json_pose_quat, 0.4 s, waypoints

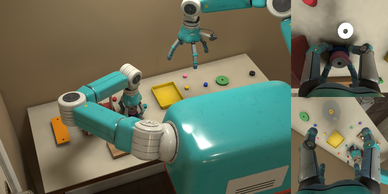R 419 12 305, 0 0 -100, 0 100 0, 126, tips 0 -73 123, 72 0 123, 0 72 123, -72 0 123. L 453 227 12, 0 0 -100, 75 -66 0, 48, tips 0 30 123, 31 0 123, 0 -31 123, -31 0 123. Base. Camera -634 479 1230, 68 -19 -71, -28 -96 0
{"right": {"position": [0.419, 0.012, 0.305], "rotation": [0.001, 0.000, -1.000, 0.000], "gripper": 0.126, "thumb": [0.000, -0.073, 0.123], "index": [0.072, 0.000, 0.123], "middle": [0.000, 0.072, 0.123], "ring": [-0.072, 0.000, 0.123]}, "left": {"position": [0.453, 0.227, 0.012], "rotation": [0.002, 0.910, 0.414, 0.000], "gripper": 0.048, "thumb": [0.000, 0.030, 0.123], "index": [0.031, 0.000, 0.123], "middle": [0.000, -0.031, 0.123], "ring": [-0.031, 0.000, 0.123]}, "base": [0.000, 0.000, 0.000]}

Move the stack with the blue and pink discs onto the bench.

{"right": {"rotation": [0.000, 0.000, -1.000, 0.000]}, "left": {"position": [0.454, 0.227, 0.012], "rotation": [0.002, 0.909, 0.418, -0.001], "gripper": 0.055, "thumb": [0.000, 0.034, 0.123], "index": [0.035, 0.000, 0.123], "middle": [0.000, -0.034, 0.123], "ring": [-0.035, 0.000, 0.123]}}
